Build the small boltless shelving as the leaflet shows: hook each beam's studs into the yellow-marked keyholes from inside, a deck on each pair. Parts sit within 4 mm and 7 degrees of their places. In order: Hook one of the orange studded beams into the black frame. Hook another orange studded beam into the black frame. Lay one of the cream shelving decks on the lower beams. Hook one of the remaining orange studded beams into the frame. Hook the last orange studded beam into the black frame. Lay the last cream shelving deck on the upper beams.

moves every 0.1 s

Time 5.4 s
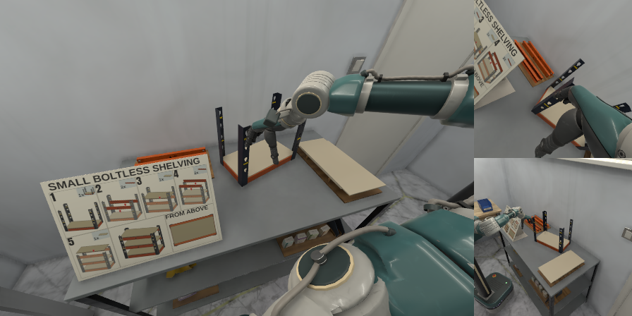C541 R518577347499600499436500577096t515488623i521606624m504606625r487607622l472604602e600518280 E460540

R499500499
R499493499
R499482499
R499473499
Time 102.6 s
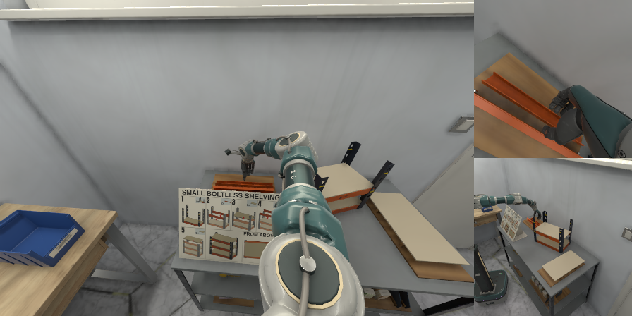C537 R510661419498595469508531595035t515522625i521572625m504572626r487572622l472574609e544568344 E442536

hold
hold
R500499498
hold
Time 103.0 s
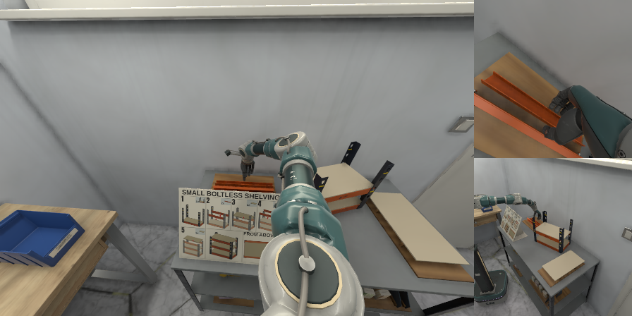C537 R510662419498595469508531595035t515522625i521572625m504572626r487572622l472574609e543568344 E442536

hold
hold
R501507498
R501515499
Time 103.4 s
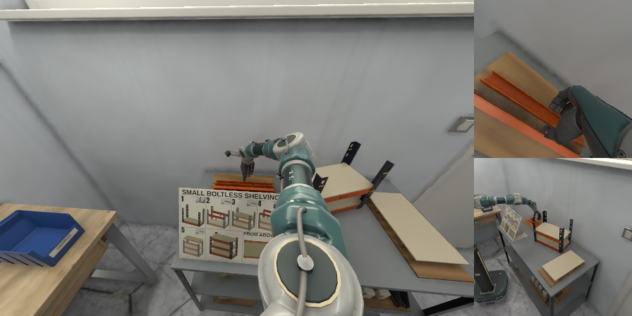C537 R510664419498595469508531595035t515522625i521572625m504572626r487572622l472574609e542569344 E442536

R500518499
R500516499
R501513498
R501509497
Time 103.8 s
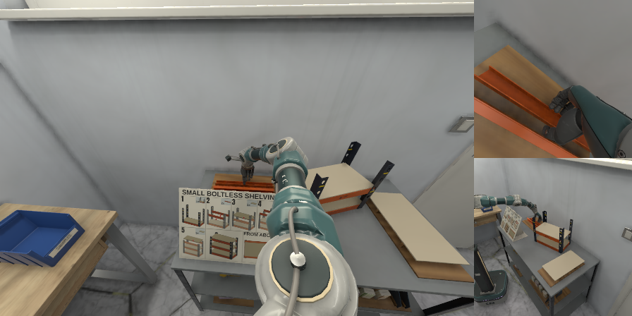C537 R510672419498595469508531595035t515522625i521572625m504572626r487572622l472574609e538573345 E442536

R500507497
R500507498
R500504499502500500500
R500503500
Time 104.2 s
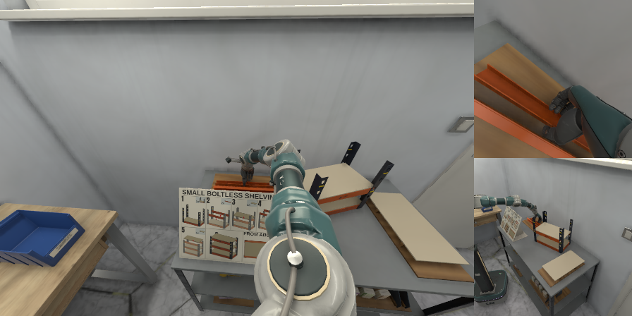C537 R510674420497596471508530595033t515522625i521569625m504570625r487572622l472574609e536575345 E442536

R500503501502500500500i500504501
R500503501503500499500m500503501
R500503499503500499500i500505501
R500502499503500500500
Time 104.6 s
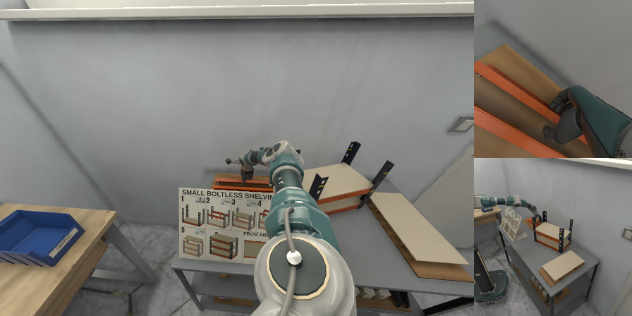C537 R510676421498597474508526596036t515522625i521572626m504572626r487572622l472574609e536576345 E442536

R501501499503500500500
R501501499503500500500
R500502499503500500500i500499500m500499500
R500501499503500499500
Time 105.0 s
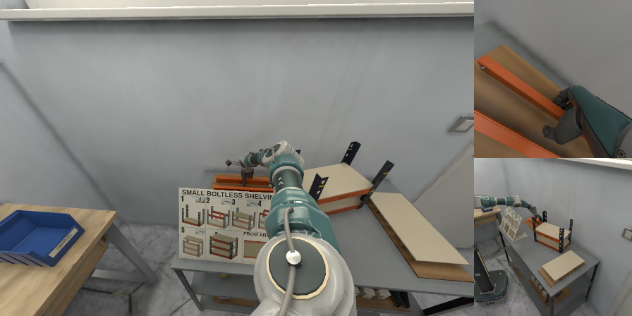C537 R510677422498598478508522597036t515522625i521573626m504572626r487572622l472574609e536576345 E442536

R500498503503500499500
R501494506503501500500
R501487505503500500500
R501480502502500500500
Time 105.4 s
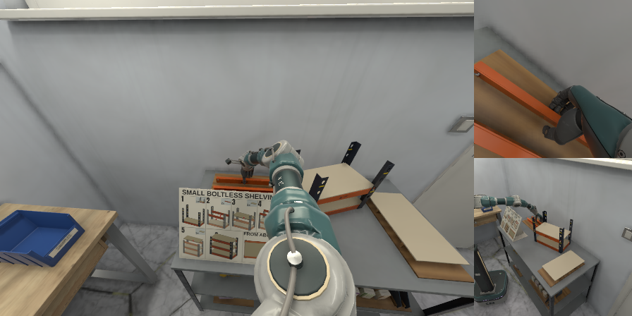C537 R511674425498598482508518598035t515522625i521572626m504572626r487572622l472574609e536576345 E442536

R501474497
R500473492502500500500t500504500i500496500m500497500r500497500l501496500
R500478482505500499500t501506499i500496499m500498499r500496500
R499486471509500499500t502517496i500491498m500495498
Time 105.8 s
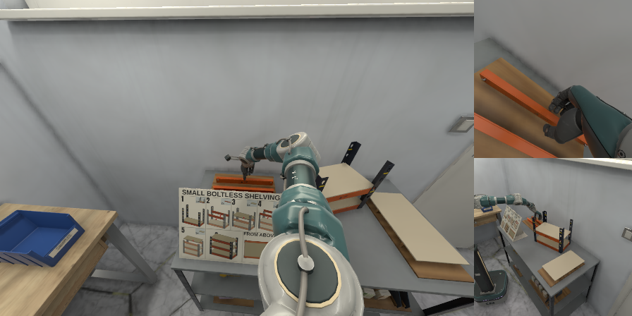C537 R511664422499599488509512599028t515526624i521569625m504569625r487569622l473571609e545568343 E442536

R498491464511500499500t500504499i500497499m500498499
R497494464512499499500t500509498i500495499m500497500
R496496470511499499500t499492502i500503501m500501501
R497498477508499500500m500501501
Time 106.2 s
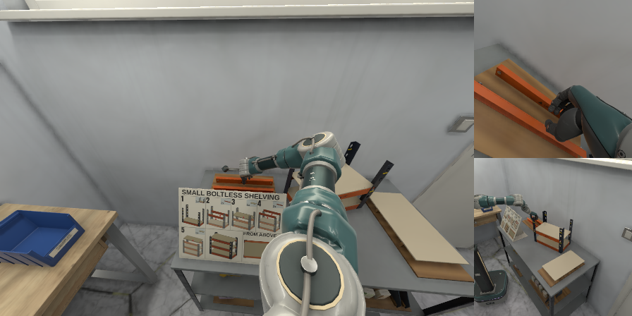C537 R509661409501600506508494600021t515531623i521566625m504567625r487568622l473571609e558565338 E442536

R499499486504500500500
hold
R500499498500500500500
hold
hold
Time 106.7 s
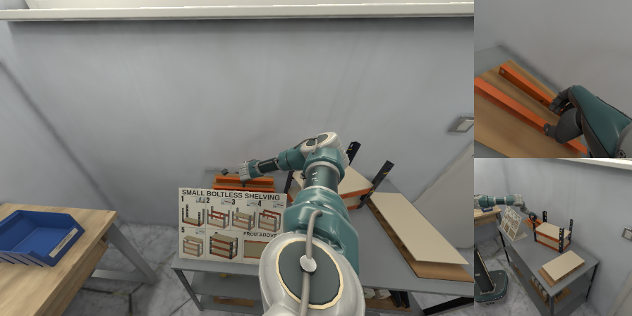C537 R509661407501600508508492599027t515526624i521568625m504568625r487568622l473571609e560565337 E442536

hold
hold
R501499499
hold
R501500499
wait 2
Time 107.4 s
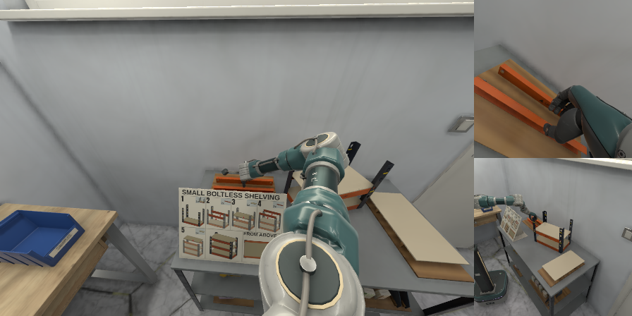C537 R509662407501600508508492599027t515526624i521568625m504568625r487568622l473571609e560565337 E442536

R500499499501500500500
R500500499
R499506498
R498513499
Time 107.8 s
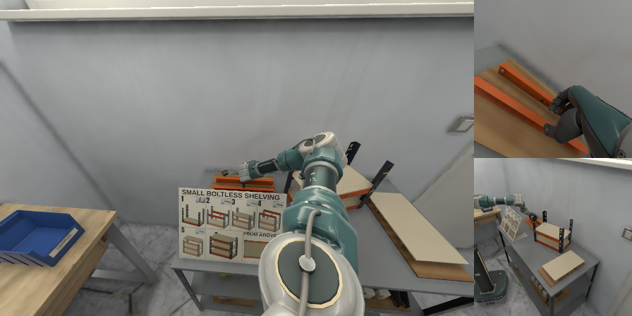C537 R509664408501600509508491599027t515526624i521568625m504568625r487568622l473571609e559565338 E442536

R496518499
R496519499500501500500
R498518499
R499516499
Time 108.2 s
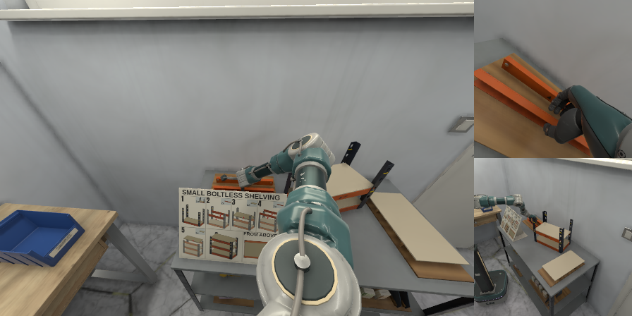C537 R508672408501600508509492599027t515526624i521568625m504568625r487568622l473571609e553567341 E442536

R500514498
R500512498t500503500i500498500m500497500r500497500l500497500
R500506499501500500500t500505500i500496500m500495500r500494500l500495500
R500501500t500505500i500496500m500495500
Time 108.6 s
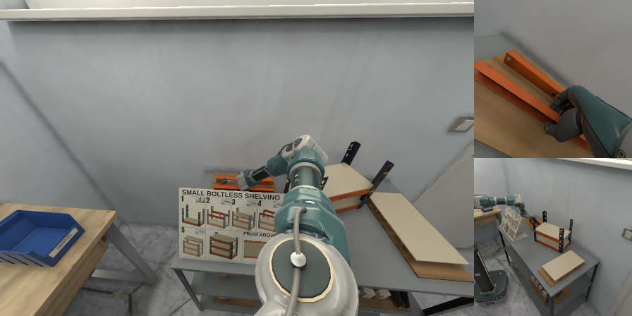C537 R507677408501600509509491599021t515529624i521565625m504565625r487564622l473567609e549570342 E442536

R501499501502500500500t500505500i500496500m500495500r500494500l500496500
R501499501503500500500t500504500i500496500m500495500r500494500l500496500
R501499502503500499500t500504500i500496500m500495500r500494500l500496500
R500499501502500500500t500504500i500495500m500495500r500494500l500496500
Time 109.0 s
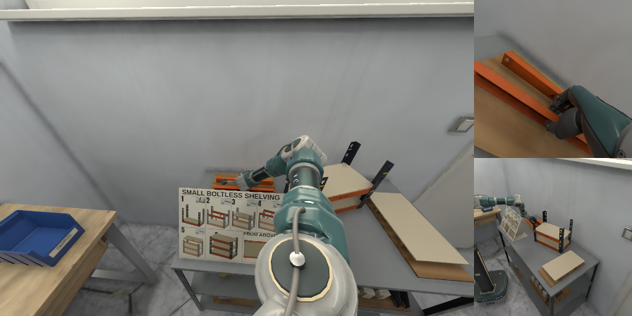C537 R508677409501599512509488599011t515534624i521560625m504558625r487557622l473562609e549570342 E442536

R500499501502500500500t499500500i500495500m500495500r500494500l500496500
R501499501502500500500t500499500i500495500m500495500r501494500l500496500
R500499501502500500500i500495500m500495500r501499499l500496500
R500499500i500495500m500496500l500496500
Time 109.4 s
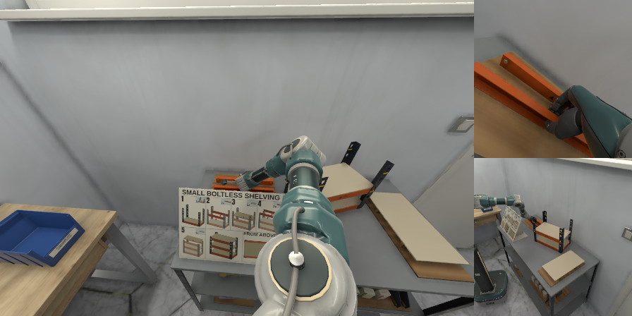C537 R508677410501599515509485599006t515533625i521554626m504553626r488554622l473557609e548570342 E442536

R500499499501500500500t501507498i500498499m500499499r500498499l500494500
R501498499t502519493i500493496m500496497r500498499l500494500
R501492498500498501500t503530487i499487493m500493495r500497499l501499500
R501484498500496502500t503531486i499486493m500492496r501496498l502497499
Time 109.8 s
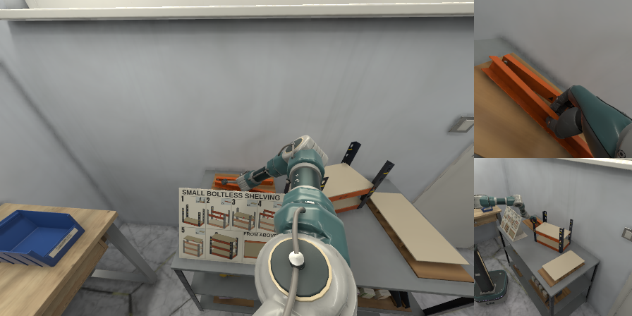C537 R508675410500599515507485599000t516540622i521553625m504551624r488551621l473553609e550570342 E442536

R501476498t502525488i499482492m501492496l501498499
R500472498t502525488i498481491m501491495l500499500
R499474499500499500500
R500480499500499500500
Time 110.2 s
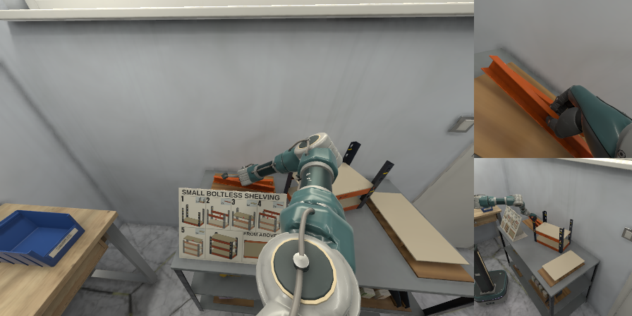C537 R508664410499599516504485599000t517540622i522553625m503551624r488551621l473553609e557566339 E442536

R500489499
R500496498
R500498498t500525488l500498499
hold
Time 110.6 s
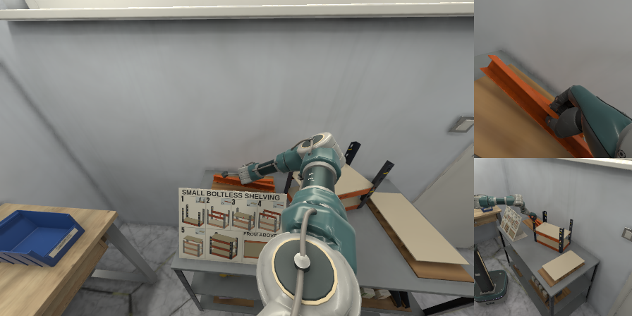C537 R508663410499599515504485599000t517540622i523553625m503551624r488551621l473552609e558565338 E442536

R501496498
R500486498501500500500
R500474498502500500500t499524488l501499500
R500461498504500499500
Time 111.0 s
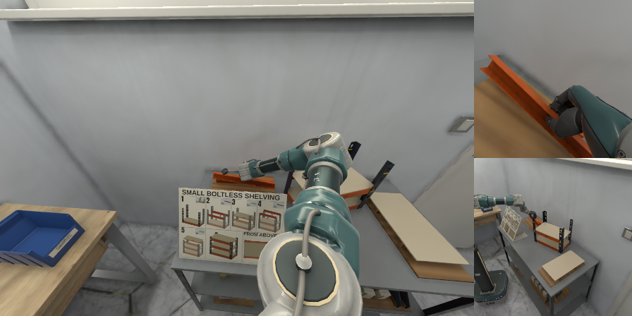C537 R508655410499598518504482598000t517540622i523553625m503551624r488551621l473552609e562564336 E442536

R500451497504500498500
R499444497505500498500
R499440498505500498500
R499439498505500498500t498524489i497481490l501498499e517499488
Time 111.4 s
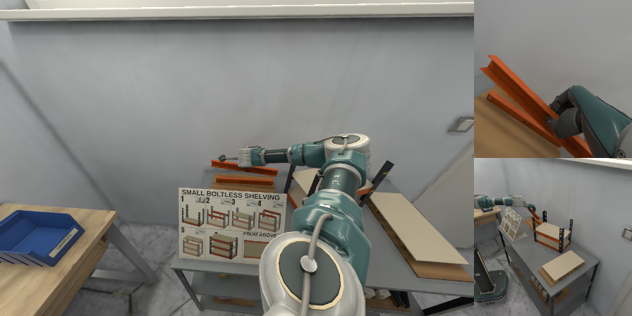C537 R508631410502597525504475597000t517540622i523553625m503551624r488551621l473552609e571561331 E442536

R499438497505500498500e514501489
R500439497505500498500e511502491
R502441498505500498500
R509448497505499498500
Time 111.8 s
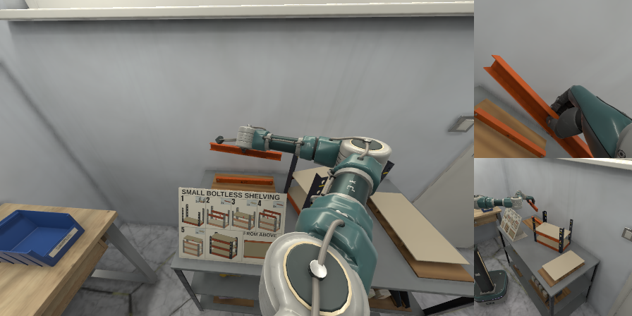C537 R508605410505594533503467594000t516540622i520553625m503551624r488550620l473551609e576561326 E442536

R518456496505498498500
R533469495504496499500
R545481494503495500500t498523489m502491495r500498499l501500500e529504466
R554491494502494500500e532506459
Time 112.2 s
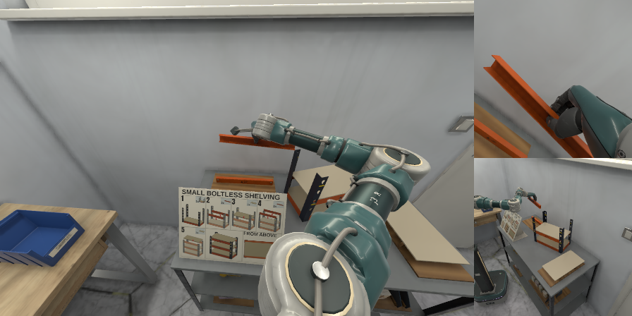C537 R524593409505592538497462592000t516540622i520553625m504551624r488550620l474552609e586562316 E442536

R558496493502493500500
R558498493501494500500t498523490m500492496
R557498493501494501500
R558499494502494501500
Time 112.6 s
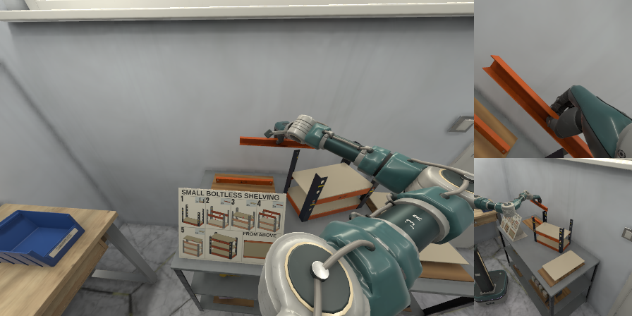C537 R549593407501592540487460591000t515540623i520553625m504551625r488550620l474552609e597562297 E442536

R560499494502494500500
R561499493501493500500e509484470
R561498493501493500500e506490477
R560498495501494500500
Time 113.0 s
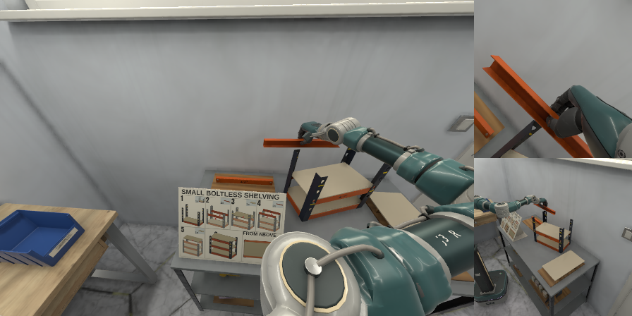C537 R576593405497591541479459589000t515540623i520553625m504551625r488550620l474552609e602556283 E442536

R557499495501494500500e503528492
R554501495501493500500e499544499
R555501494501493499500
R551504494500493499500
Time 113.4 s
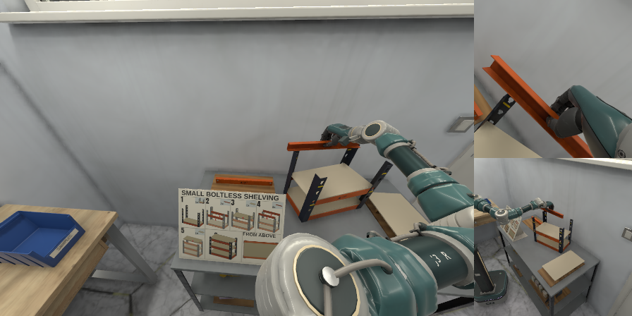C537 R601595403493590542471458586000t515540623i520553625m504551625r488550620l474552609e601571281 E442536

R547509494500494499500
R535516497500496499500
R523526497500497499500t498522490i500480490m501491495r500497499l499499499
R511532498
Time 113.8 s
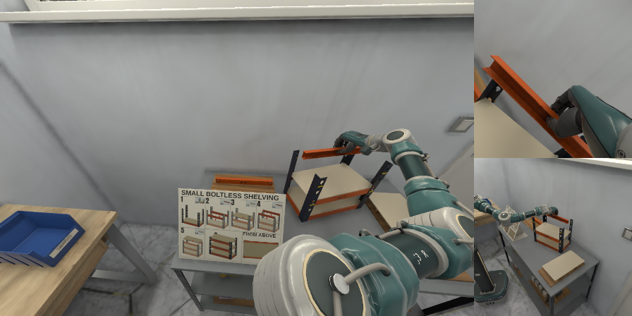C537 R616604401490590542465458584000t515540623i520553625m505551625r488550621l473552608e599579287 E442536

R504533498
R499526499
R498517499
R498508499
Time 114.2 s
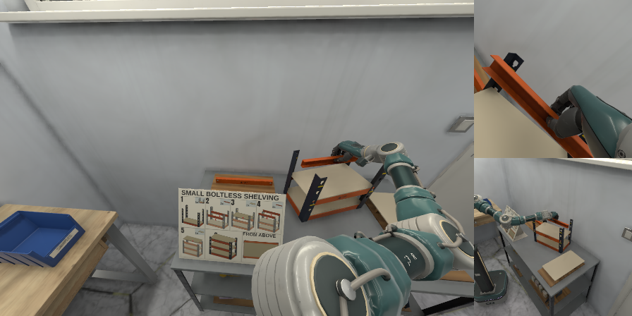C537 R617614401490590542465458584000t515540623i520553625m505551625r487550621l473552608e597585288 E442536

hold
R498499499
Rt497522490m500492495r501496498l501500500
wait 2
R498498499500499500500
hold
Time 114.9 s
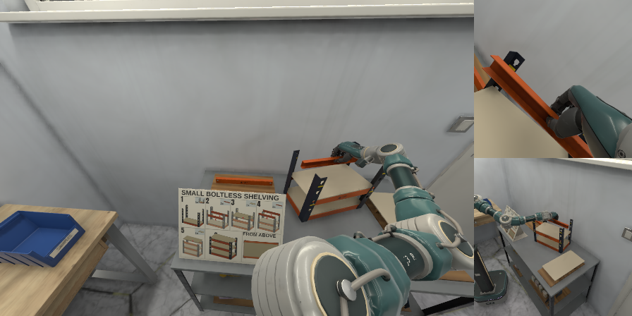C537 R617615401490590541465458584000t515540623i520553625m505551625r488550621l473552608e596586288 E442536

R497497505500501500500
R496496512501502499500
R495496516501501498500t496521491l501500500
R495496515501501498500
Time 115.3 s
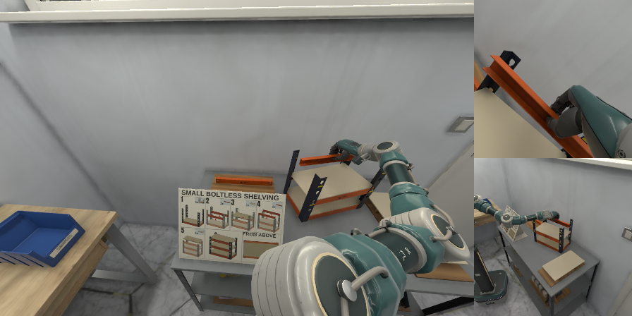C537 R616614406492590542466457584000t515540623i520553625m505551625r488550621l473552608e595585292 E442536

R495497513
R495498510
R493498508
R492498507500499499500
